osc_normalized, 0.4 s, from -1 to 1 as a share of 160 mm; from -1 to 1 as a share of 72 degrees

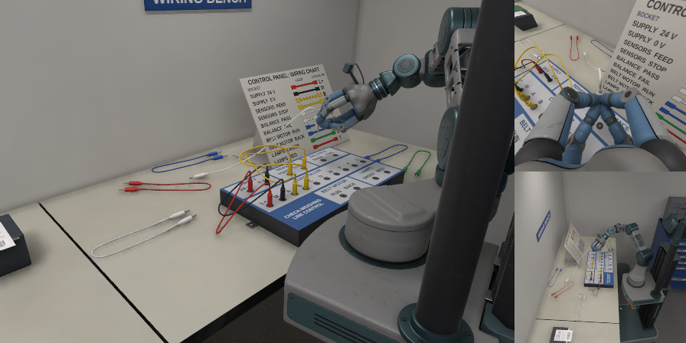R 387 -404 987, 74 37 -57, 0 -84 -55, 4, tips 0 -13 155, 13 0 155, 0 10 153, -9 0 153. Base. Camera -93 601 1317, 53 -75 -41, -82 -58 0

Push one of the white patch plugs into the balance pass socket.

[-0.091, -0.075, -0.359, 0.000, 0.000, 0.000, 1.00, 0.000, -0.018, 0.012, 0.019, 0.000, 0.013, 0.000, 0.023, 0.018, -0.017, 0.000, 0.018, 0.000, 0.000, 0.000]
